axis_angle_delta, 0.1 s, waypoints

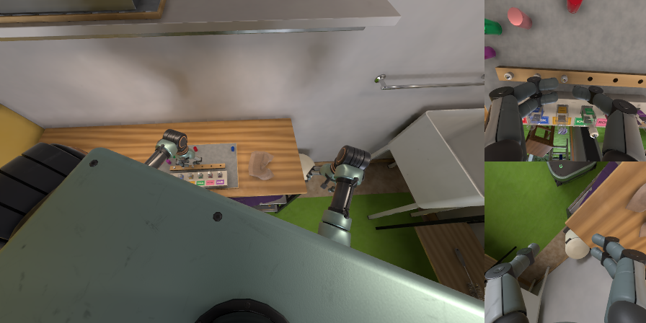R 453 -206 163, 0 0 -100, 32 95 0, 80, tips 0 -49 146, 12 48 146, -12 48 146. L 352 409 62, 0 -1 -100, 43 -90 0, 19, tips 0 18 130, 12 -17 131, -12 -17 131. Base. Head 22 64. Camera 108 23 865, 40 16 -90, 37 -93 0

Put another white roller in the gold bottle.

right position: 0.0 0.0 0.0; rotation: 0.17 0.26 -0.95 0.7; gripper: 8.0; thumb: 0.0 0.0 0.0; index: 0.0 0.0 0.0; middle: 0.0 0.0 0.0
left position: -0.1 0.0 -0.9; rotation: 0.47 -0.48 -0.74 0.4; gripper: 1.8; thumb: 0.0 0.0 0.0; index: 0.0 0.0 0.0; middle: 0.0 0.0 0.0
base: 0.0 0.0 0.0
head: -0.1 0.0
